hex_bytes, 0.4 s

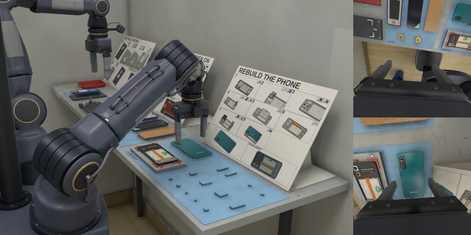R 49 466 1234, 0 100 0, 87 0 50, 87. L -267 274 1363, 0 100 0, 53 0 -85, 110. Base. Camera 515, 0 31 95, 100 0 0

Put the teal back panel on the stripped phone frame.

7FF80A96A800800800367800800800800800800000800800800
